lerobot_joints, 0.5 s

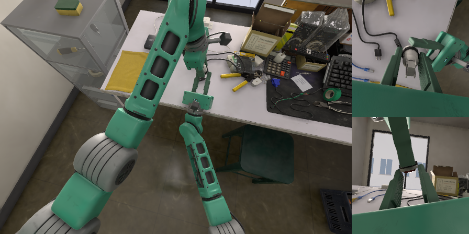R joints -28 16 -8 81 20 52 103, 624 -12 122, 82 0 58, -21 -93 29, 31. L joints -16 32 52 33 149 130 -119, 614 -7 130, 15 -31 -94, -99 4 -17, 33. Torso joints 111. Base. Camera 254 13 548, 35 8 -93, 23 -97 0
{"right_j1.pos": -27.8, "right_j2.pos": 16.1, "right_j3.pos": -7.5, "right_j4.pos": 81.0, "right_j5.pos": 19.6, "right_j6.pos": 51.5, "right_j7.pos": 103.4, "right_grip.pos": 30, "left_j1.pos": -16.1, "left_j2.pos": 32.2, "left_j3.pos": 52.4, "left_j4.pos": 32.6, "left_j5.pos": 148.7, "left_j6.pos": 129.6, "left_j7.pos": -119.1, "left_grip.pos": 31, "t1.pos": 111.2, "forward.pos": 0.0, "left.pos": 0.0, "turn_left.pos": 0.0}

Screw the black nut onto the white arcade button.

{"right_j1.pos": -27.7, "right_j2.pos": 16.1, "right_j3.pos": -7.7, "right_j4.pos": 81.1, "right_j5.pos": 19.5, "right_j6.pos": 51.5, "right_j7.pos": 103.7, "right_grip.pos": 0, "left_j1.pos": -16.0, "left_j2.pos": 31.9, "left_j3.pos": 58.1, "left_j4.pos": 24.7, "left_j5.pos": 150.7, "left_j6.pos": 126.2, "left_j7.pos": -168.9, "left_grip.pos": 23, "t1.pos": 111.3, "forward.pos": 0.0, "left.pos": 0.1, "turn_left.pos": 0.0}
